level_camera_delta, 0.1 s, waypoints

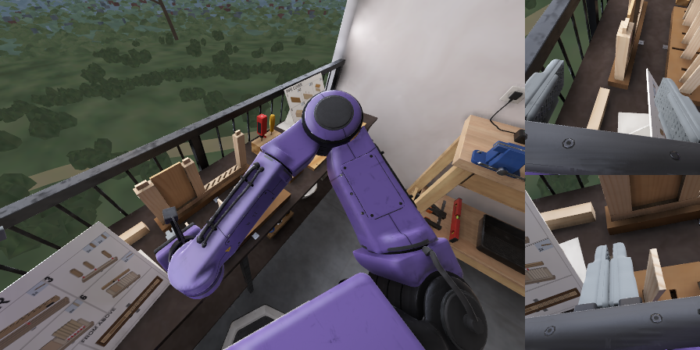R -237 450 201, -61 57 55, 68 3 73, 5. L -538 305 166, 43 49 76, 82 15 -56, 94. Base. Camera 1484, 0 73 68, 100 0 0

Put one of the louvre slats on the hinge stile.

R491454509501501500495 L500500500500501500500 B500500500
